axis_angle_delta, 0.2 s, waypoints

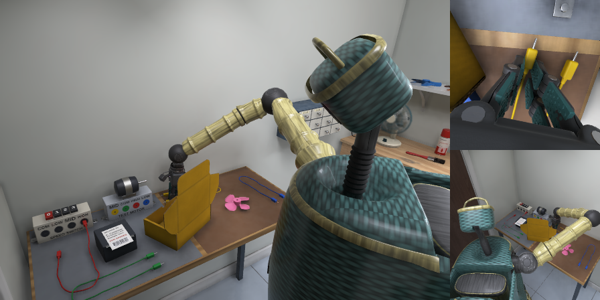R 732 -456 21, 9 8 -99, 65 -76 0, 13. Base. Camera 142 582 820, 29 -86 -42, -94 -33 3

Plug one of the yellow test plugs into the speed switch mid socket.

position: 0.0 0.2 2.0; rotation: 0.05 0.02 -1.00 1.0; gripper: 0.0
base: 0.0 0.0 0.0
